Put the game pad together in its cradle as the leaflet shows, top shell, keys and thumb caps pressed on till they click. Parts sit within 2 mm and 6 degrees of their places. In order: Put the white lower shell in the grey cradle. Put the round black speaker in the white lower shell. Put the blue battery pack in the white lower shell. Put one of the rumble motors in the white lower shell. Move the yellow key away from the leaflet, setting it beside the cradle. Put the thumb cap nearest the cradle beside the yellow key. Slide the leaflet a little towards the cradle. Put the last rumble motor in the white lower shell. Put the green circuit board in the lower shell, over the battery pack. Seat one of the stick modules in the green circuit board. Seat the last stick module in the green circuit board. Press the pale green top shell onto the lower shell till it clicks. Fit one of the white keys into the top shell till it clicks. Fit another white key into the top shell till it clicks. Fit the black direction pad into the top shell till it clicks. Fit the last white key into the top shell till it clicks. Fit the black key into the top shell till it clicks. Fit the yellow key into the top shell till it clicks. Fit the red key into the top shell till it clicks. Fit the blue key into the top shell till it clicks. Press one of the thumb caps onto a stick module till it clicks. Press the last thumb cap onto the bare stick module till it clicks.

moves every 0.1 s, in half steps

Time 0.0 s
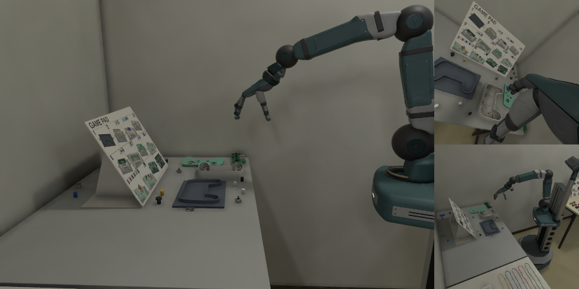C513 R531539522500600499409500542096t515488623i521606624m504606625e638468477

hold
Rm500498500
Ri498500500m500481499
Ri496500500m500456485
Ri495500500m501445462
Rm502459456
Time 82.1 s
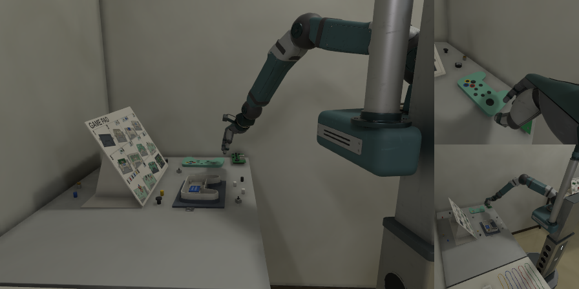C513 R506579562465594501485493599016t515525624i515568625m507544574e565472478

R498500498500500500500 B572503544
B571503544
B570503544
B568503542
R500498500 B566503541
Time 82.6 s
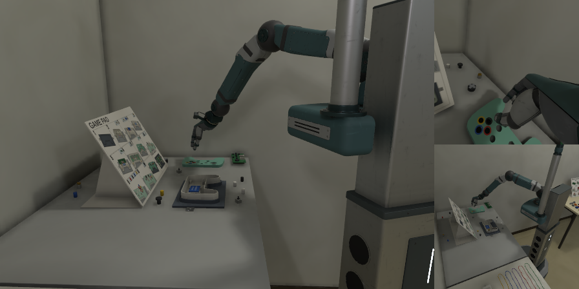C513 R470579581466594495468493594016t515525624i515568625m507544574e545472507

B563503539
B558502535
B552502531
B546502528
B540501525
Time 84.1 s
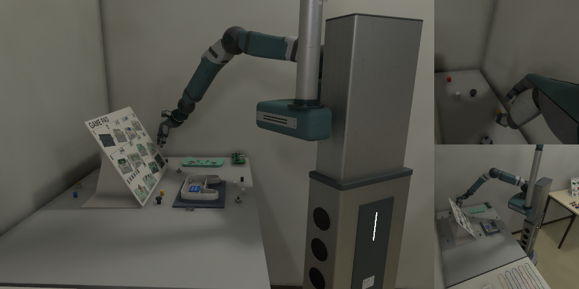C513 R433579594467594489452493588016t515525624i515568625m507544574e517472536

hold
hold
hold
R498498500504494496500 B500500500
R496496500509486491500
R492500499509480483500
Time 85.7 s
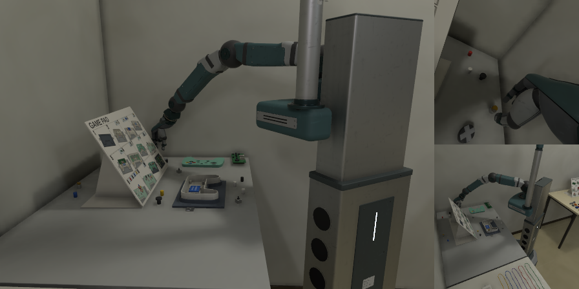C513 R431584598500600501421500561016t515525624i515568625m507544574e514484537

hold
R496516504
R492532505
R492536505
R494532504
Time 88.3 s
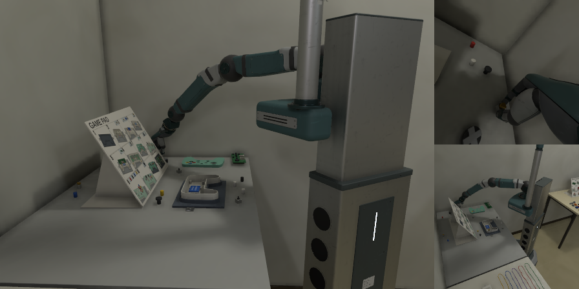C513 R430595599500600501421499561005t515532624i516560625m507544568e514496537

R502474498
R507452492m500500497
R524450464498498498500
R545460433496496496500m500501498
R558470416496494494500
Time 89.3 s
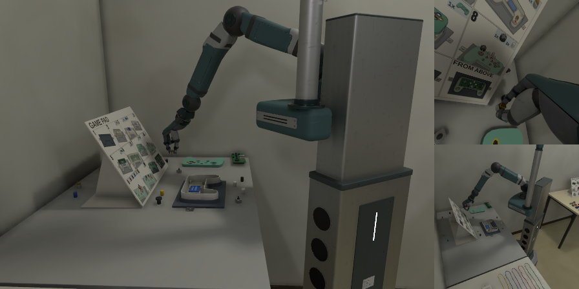C513 R452581567505600499416505554005t515532624i516560625m507545563e518456527

R560496408494492494500
R562496408496490494500
R562498408496490494500
R562498406496490494500
R560500406496488494500
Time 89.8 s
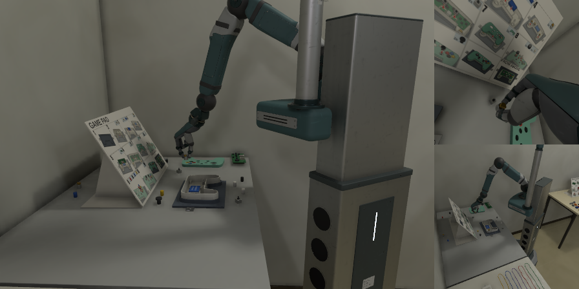C513 R469580543510599497412510547005t515532624i516560625m507545563e521444518

R560500406496488494500
R560502408496486494500
R562504406496484494500
R560506408496484494500
R556510411496484494500
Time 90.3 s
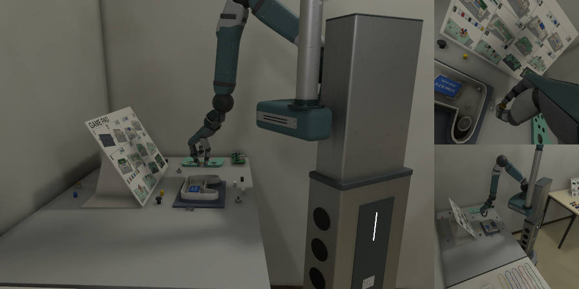C513 R486581518515599496407516534005t515532624i516560625m507545563e522438508

R545516431498486496500
R529520452498490496500
R514514473t502510497m500500499
hold
hold
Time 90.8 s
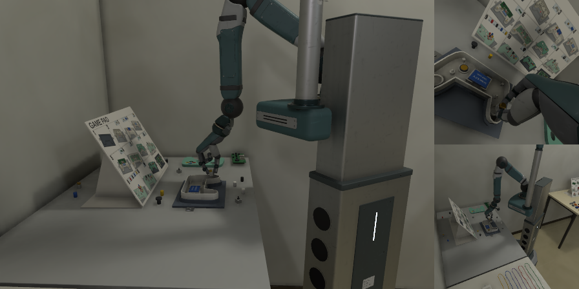C513 R494584507518598496405519527005t516532624i516560625m507545563e519439503

hold
hold
hold
R502508500502496500500
R502518500504494500500
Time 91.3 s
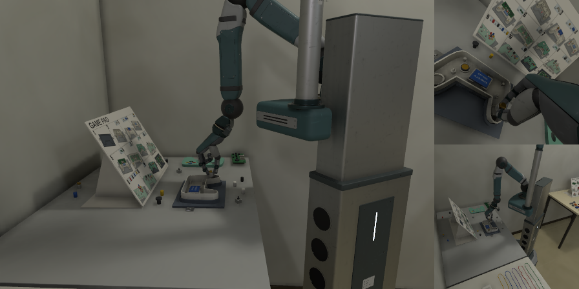C513 R494585507518598497405518525005t516532624i516560625m507545562e518440503

R500522500502494500500
R500520500
R502512500500500500500
R502506500
R498502502
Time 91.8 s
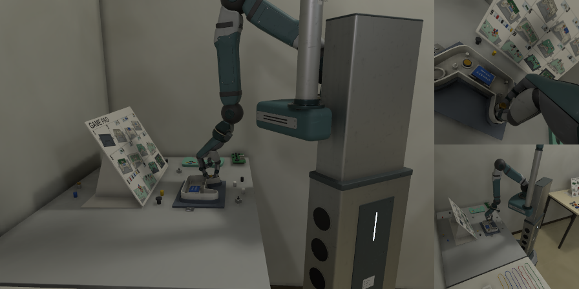C513 R494589507518598498405518524005t516532624i516560625m507545562e515444504

R496502502
R500506500
R502508500
hold
hold
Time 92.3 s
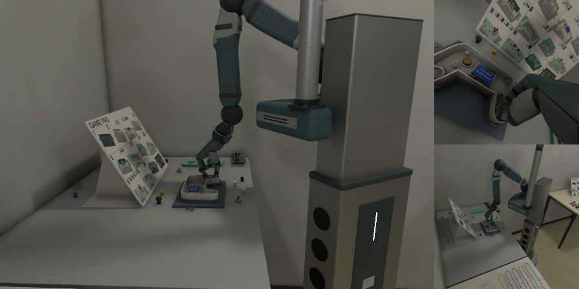C513 R494590508519598498405518524005t516532624i516560625m507545562e515445505

hold
hold
Rt501505499i501495499
Rt499500500i500499500
Rt500498500i500502500
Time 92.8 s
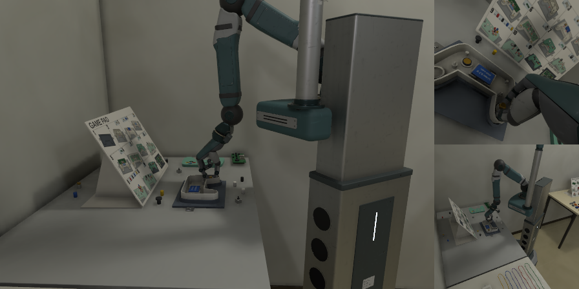C513 R494590508518598498405518524007t516531624i516561626m507545562e515445505

Rt500496500i500504500
Rt500496500
Rt500498500i499504500m500500501
Rm500499504
hold
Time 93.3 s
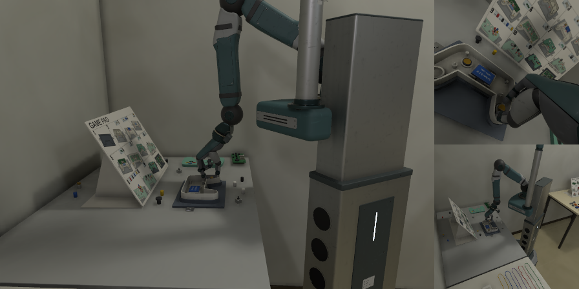C513 R494590508518598498405518524012t516528624i515566626m507544565e515445505

Rm500500502
Rm500500501
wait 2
R496474498500498500500
R490450493502494502500t500501500i500499500
R471450482506482504500m500500502
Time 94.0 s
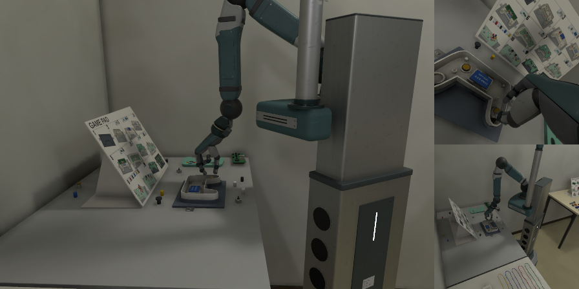C513 R492584507517598500404517521012t516528624i515566626m507544566e518440503

R452464471510472507500m500498504
R438478466511468509500
R436488462513466509500m499499504
R436494462513466511500
R435496460513468511500
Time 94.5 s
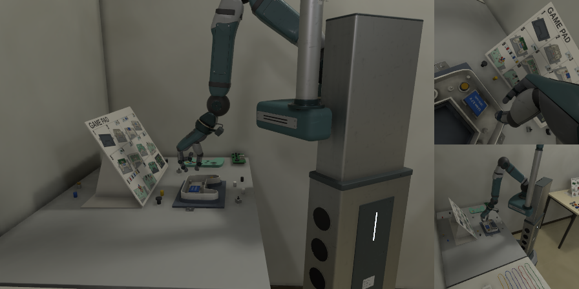C513 R475579498507598516401508492010t516529624i515566626m506542572e518438494

R433500457513468511500t499499500m500501502
R433502457515468511500
R431506459515468513500
R435512460515472513500m500501501
R448520467511478511500
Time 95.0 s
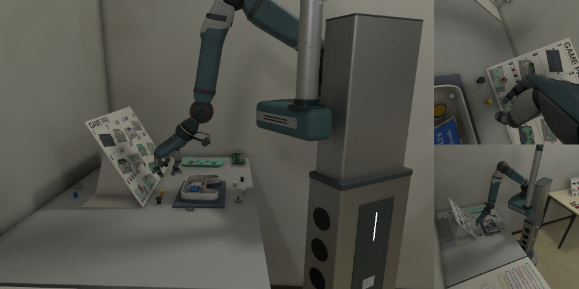C513 R456581489490595529407501464011t515528624i515565626m506543574e512444487

R465526478508486507500
R483518487504492504500
hold
hold
hold
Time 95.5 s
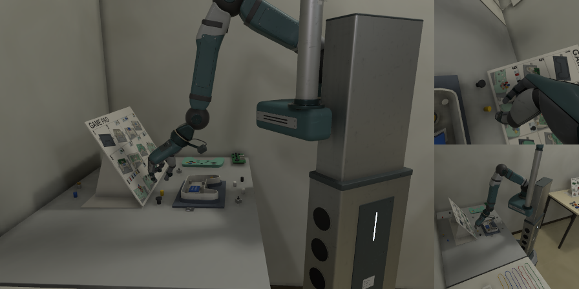C513 R453584486487594531408500460012t515528624i515565626m506544574e509448485

R500516500
R500532502
R502538502
R502532500
R502528500
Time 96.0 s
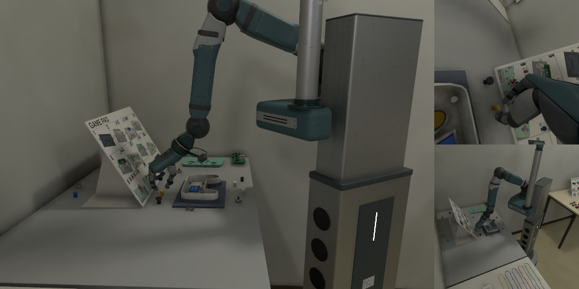C513 R453592487487594531408500460012t515528624i515565626m506544574e506454485

R500524500
R500514500
hold
hold
Rt500505500i500494500
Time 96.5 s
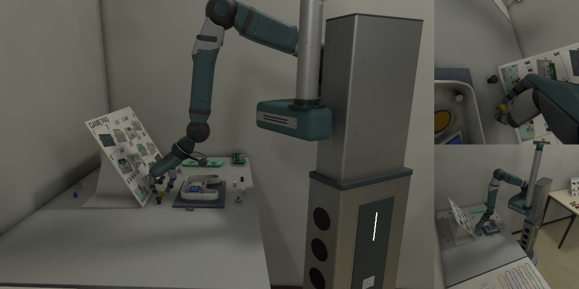C513 R453594487487594531408500460012t515528624i515565626m506544574e504457485

hold
Rt500505500i500493500
Rt500504500i501493500
Rt500504500i501493500
Rt500500499i501496499
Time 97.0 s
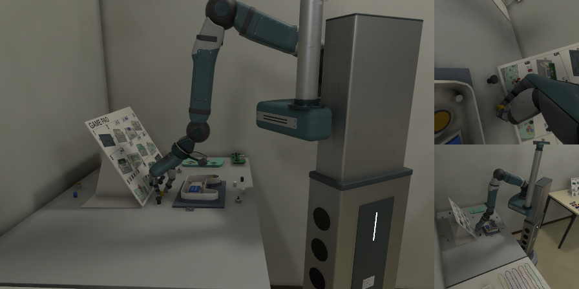C513 R453594487487594531408500460002t515533625i516557627m506544574e504457485

Rt501504498i501494497
Rt501509497i501491496m500500497
Rt501512496i501490496
Rt501511497m500500497
Rm500500497
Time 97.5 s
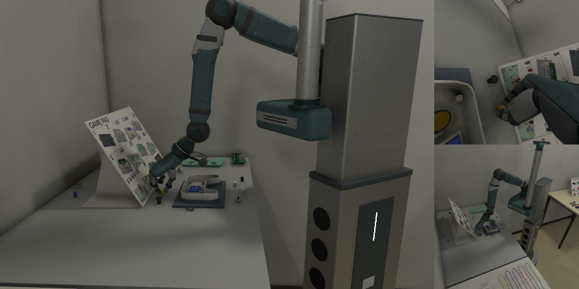C513 R453594487487594531408500460001t515534624i516555625m506544571e504457485

Rm500500497
Rm500500497
R500496500
R502472496m500500497
R509450489500498502500
R531448460500490502500
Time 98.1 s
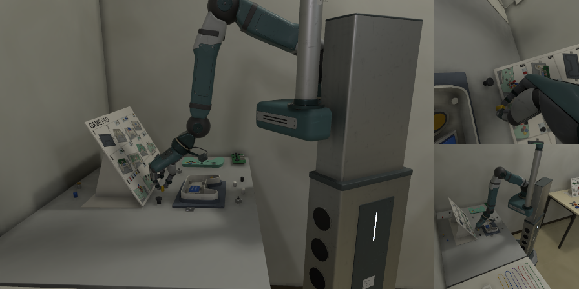C513 R454589486486594531409500459001t515534624i516555625m506544566e507452484

R553460431500484500500m500500497
R564476414500480498500
R566486408500476498500
R566494408500474500500
R568500406500474500500
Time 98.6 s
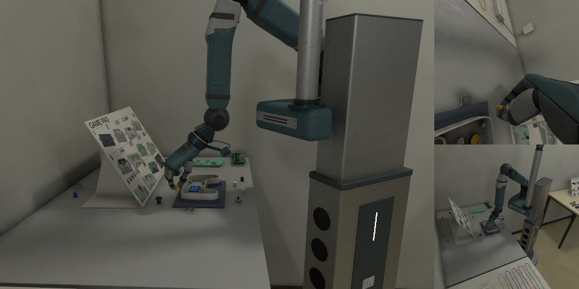C513 R470582464480594528418500442001t515534624i516555625m506544563e513444471

R568506406500472498500
R566510410500474498500
R551520429498480500500
R533526452498486500500
R516518475
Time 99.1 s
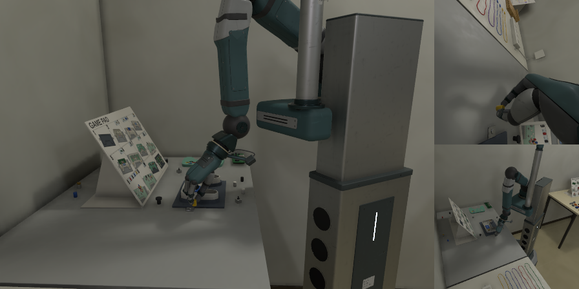C513 R483585446475594524431500428001t515534624i516555625m506544563e516447457

hold
R502500496
R502500498500498500500
hold
hold
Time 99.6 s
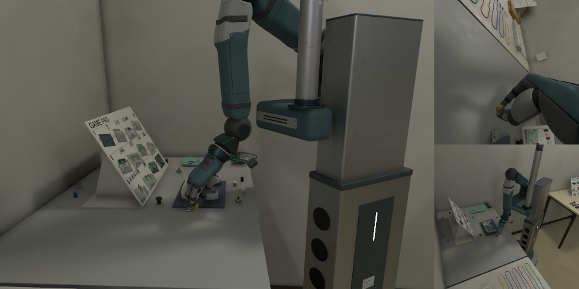C513 R484587444475594523433500426001t515534624i516555625m506544563e515448456

R500518500
R498534500
R498536500
R500528502
R502514502
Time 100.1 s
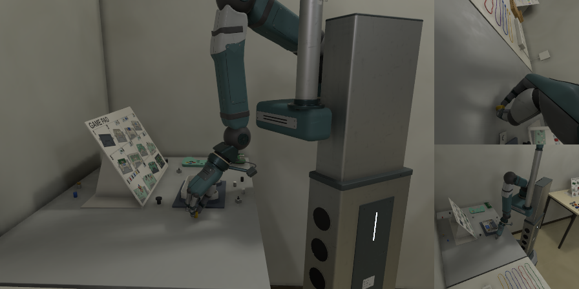C513 R484594444475594523433500426001t515534624i516555625m506544563e512455454

R502504500
Rt502511497i501491497m500501499
hold
Rt502508498i501493498
Rt500502499i500497499m500499500
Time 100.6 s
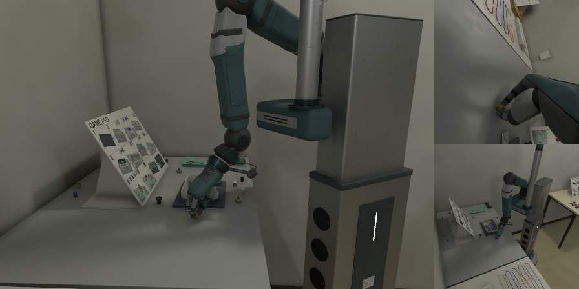C513 R484594444475594523433500426001t516534624i516556626m506545562e511455454

Rt500498500i500500499m500499501
Rt500496500i500502499
Rt500495500i500505500
Rt500493500i499510500m500501503
Rt500496500i499508500m500499504
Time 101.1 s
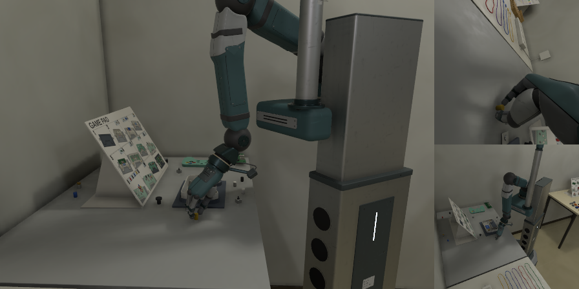C513 R484594444475594523433500426010t515528624i516561625m507544564e511455454

Rt500499500m500497506
Rm500499506
Rm500500505
Rm500501504
hold
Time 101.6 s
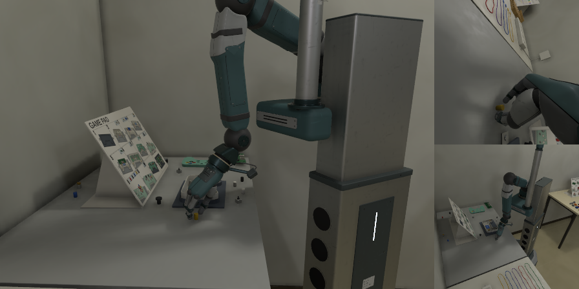C513 R484594444475594523433500426013t515527624i515567625m507543573e511455454

hold
R500478500m500501501
R498454504500502500500t500497500i500503500
R483442515498508500500
R464444530498514498500
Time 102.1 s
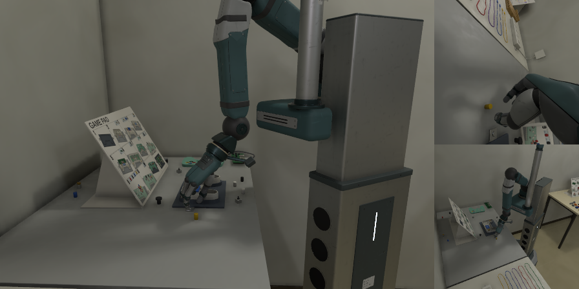C513 R482585446476594523430500429017t515525624i515569625m507544574e515447457

R445456546498520498500
R430472560498524498500
R424484565496526498500
R423492567496526498500
R425500569498524498500
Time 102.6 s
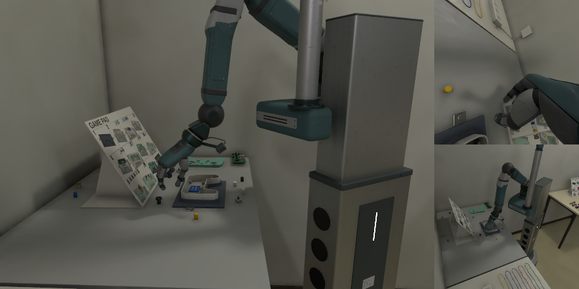C513 R463579461484596525416500446017t515524624i515569625m507544574e515442470

R430506564498522498500
R447516547498516500500
R470522530500508500500
R487516515500504500500
hold
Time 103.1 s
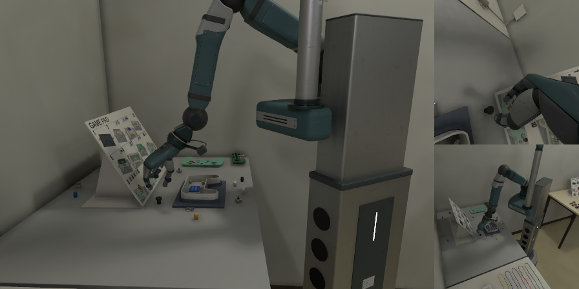C513 R453583470488596525411500455017t515524624i515569625m507544574e510447476

hold
hold
R500516502
R500532504500500502500
R500536504
R502532502
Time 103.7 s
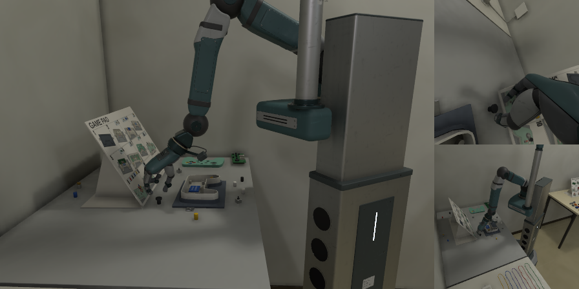C513 R453588471487596525411500455017t515524624i515569625m507544574e507452476

R502528500
R500524500
R500514500
hold
hold
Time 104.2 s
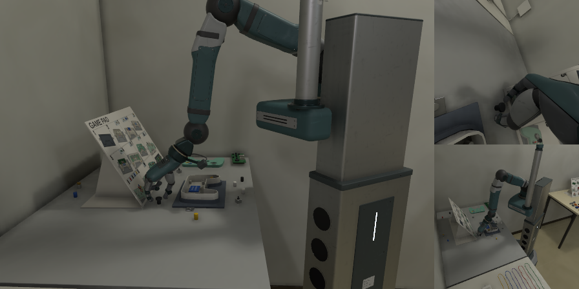C513 R453594471487596525411499455017t515524624i515569625m507544574e505456476

Rt500504500i500496500
hold
Ri500496500
Rt500503500i500496500
Rt500503500i500496500
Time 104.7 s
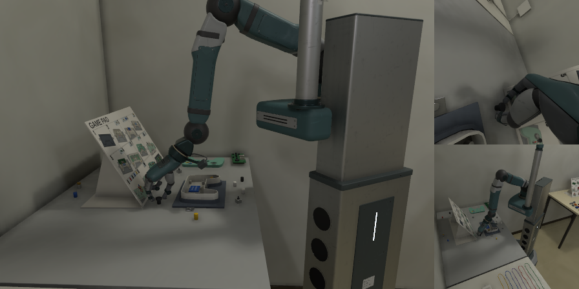C513 R453593471487596525411499455011t515528624i515565625m507544574e505456476

Ri500496500
Rt499503500i500496500
Rt500503500i500498500
Rt501504499i501495499
Rt501510497i502489496m500500497
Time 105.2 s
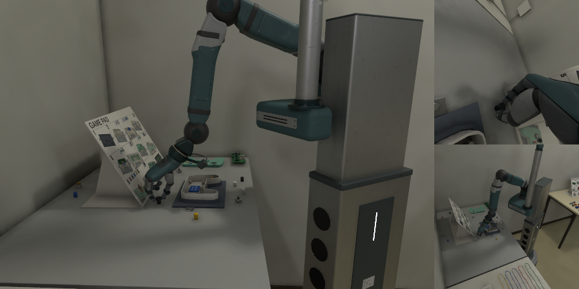C513 R453593471487596525411499455007t515531624i515562626m507544574e505456476

Rt502515495i503484494
Rm500500497
Rt501516495i502485495m500500497
Rm500500497
Rm500500497
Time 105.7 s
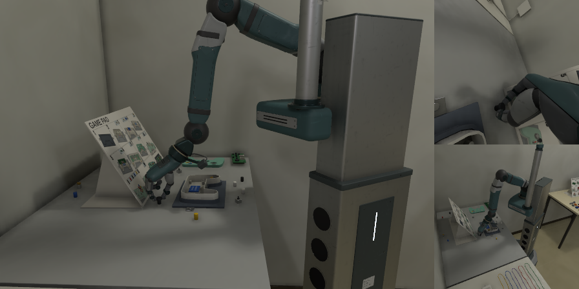C513 R453593471487596525411500455005t515532624i516560625m507544569e505456476

R500496500
R502478500t502516495m500500497
R504460496500498500500
R516450473500494500500
R531452450500488500500m500500497
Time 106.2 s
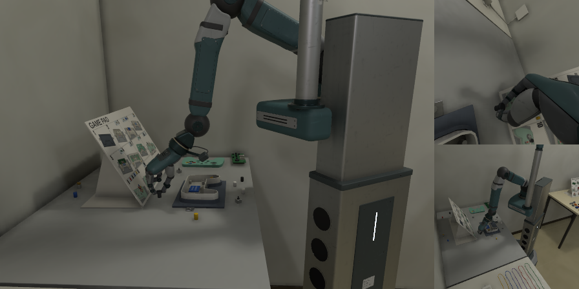C513 R455586468486596525412499453005t515532624i516560625m507544566e509450475

R543466433500482500500
R549484423500480500500
R549500421500480500500
R547510425500480500500
R536520444500486500500
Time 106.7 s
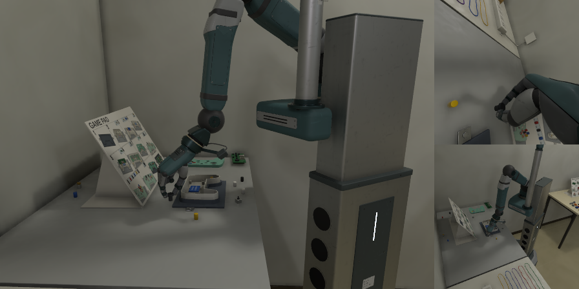C513 R467583449482596522421499438005t515532624i516560625m507544563e515445464

R520524465498492500500
R509516483
hold
R500500498
hold
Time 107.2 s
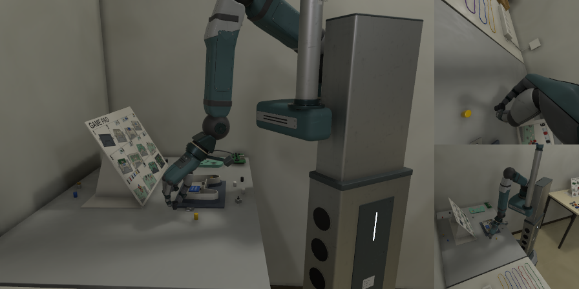C513 R470586445481596521423499436005t515532624i516560625m507544563e514448460

R500504500
R500518500498502498500
R500532502496506498500
R500534502
R500526502
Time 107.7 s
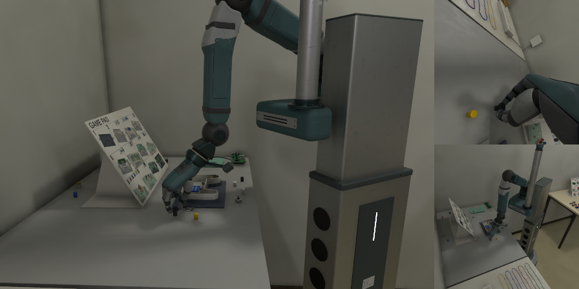C513 R470592445483596520422499438005t515532624i516560625m507544563e511453460

R500514500
hold
hold
hold
Rt501508498i501492498
Rt501500500i500499500
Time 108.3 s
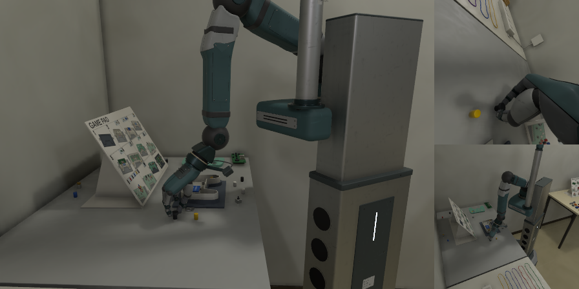C513 R469593445483596520422499438006t515532624i516560625m507544563e510455459

Rt500498500i500502500
Rt500496500i500504500
Rt500493500i500509500m500500502
Rt500493500m500497504
Rt500496500m499499507
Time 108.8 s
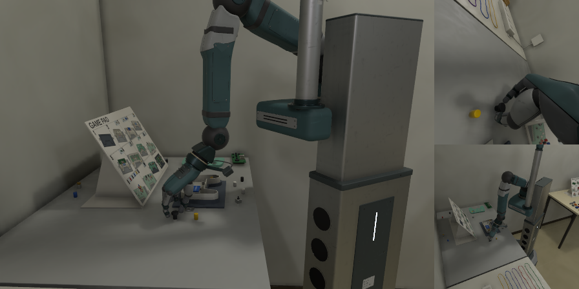C513 R469593445483596520422499438017t515524624i515569626m507543565e510455459

Rm499500506
Rm500501506
Rm500500502
Rm500500502
Rm500501502
hold
